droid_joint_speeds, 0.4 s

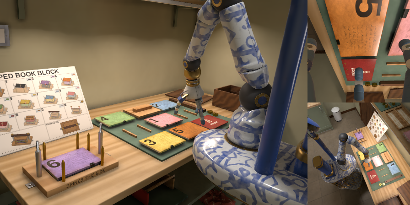R joints -44 22 -57 136 3 28 18, 367 -114 105, 0 -30 -96, 86 -49 15, 113, tips 0 -90 143, 75 44 144, -13 8 147. Torso joints 523. Base. Camera -265 873 508, 64 -71 -31, -72 -69 8

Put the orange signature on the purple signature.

[0.26, 0.12, 0.19, 0.00, 0.13, -0.12, -0.14, 0.21, 0.000, 0.000, 0.000, 0.000, 0.000, 0.000, 0.000, 0.000, 0.000, 0.000, 0.000, 0.000, 0.000]
